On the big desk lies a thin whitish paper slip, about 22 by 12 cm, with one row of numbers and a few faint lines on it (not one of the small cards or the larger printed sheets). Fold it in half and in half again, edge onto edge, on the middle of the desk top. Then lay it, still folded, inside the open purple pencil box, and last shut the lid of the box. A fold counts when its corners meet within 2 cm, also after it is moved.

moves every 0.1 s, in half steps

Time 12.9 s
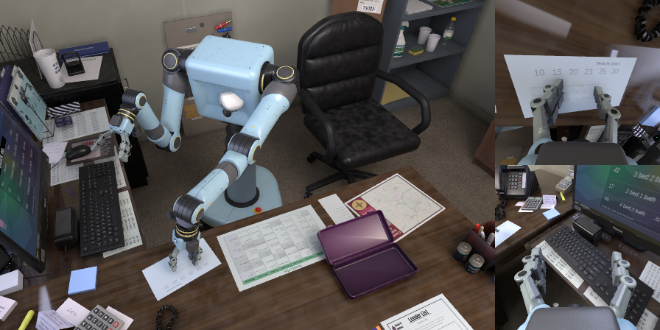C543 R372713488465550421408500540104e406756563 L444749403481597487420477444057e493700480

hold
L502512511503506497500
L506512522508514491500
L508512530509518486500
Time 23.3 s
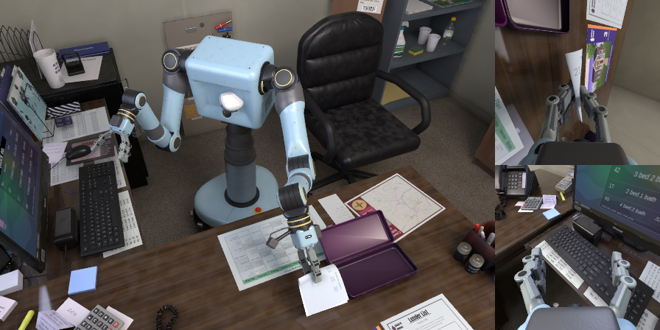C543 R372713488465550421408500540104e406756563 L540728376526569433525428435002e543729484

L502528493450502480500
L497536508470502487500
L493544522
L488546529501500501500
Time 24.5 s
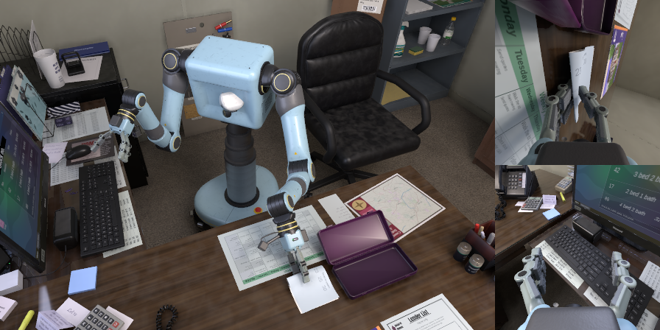C543 R372713488465550421408500540104e406756563 L536749388529560425522420444009e546746499

L497494505
L497496508
L492492521503500500500
L487486533507500502500
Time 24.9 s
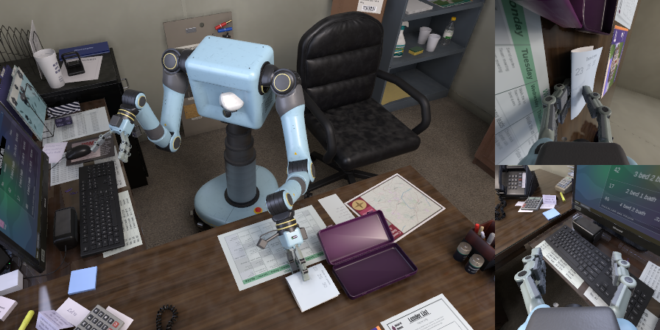C543 R372713488465550421408500540104e406756563 L535748390529561426522421443018e546747500

L485480540510500505500
L485474537517500507509
L488458529529500512500
L493444519542504514518
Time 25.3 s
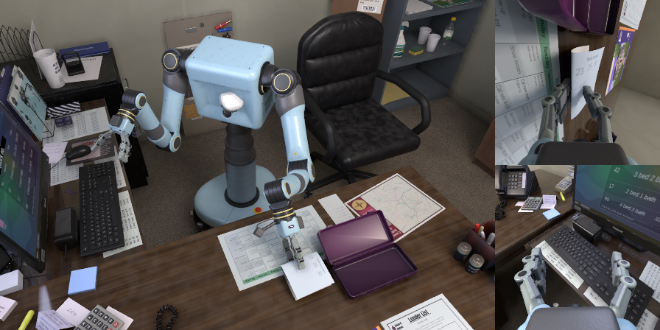C543 R372713488465550421408500540104e406756563 L532743398526570433526429435025e545745497

L498448513545520508500
L502464509541536501508
L504482504534550496500
L504492502530558492511
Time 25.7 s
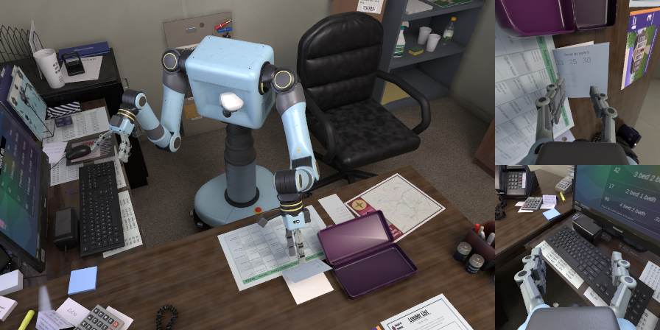C543 R372713488465550421408500540104e406756563 L532735399514585450514448416045e547733487

L504498502526564490500
L504498502526566490512
L505498503526564490500
L503500503525564489511
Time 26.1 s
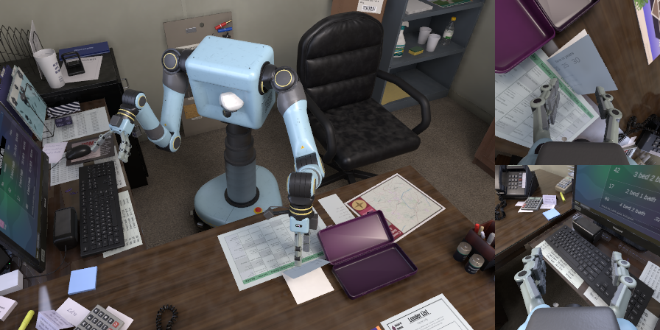C543 R372713488465550421408500540104e406756563 L533735400500594466467468411063e550726483

L503500503521564487500
L503500503516564488511
L503500503509564486500
L503502503501564483511
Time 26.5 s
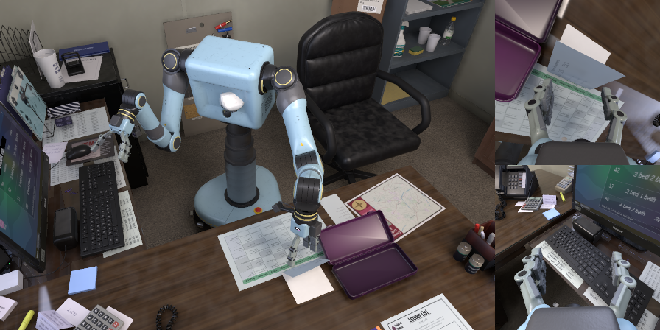C543 R372713488465550421408500540104e406756563 L533735400496597478429482432080e548721480

L503502503496562480500
L503502503496558480500
L501500501498538486500
hold
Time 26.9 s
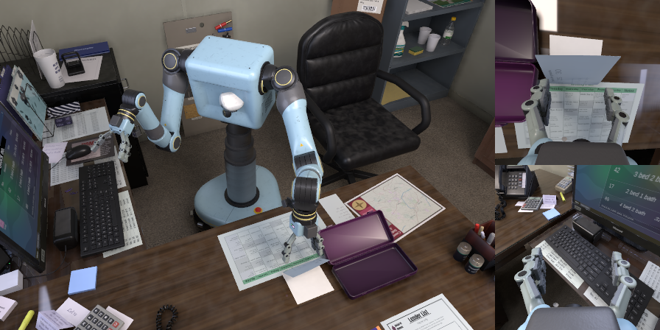C543 R372713488465550421408500540104e406756563 L534736400500597476407491464087e548722480

hold
hold
hold
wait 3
L496534511508484503500
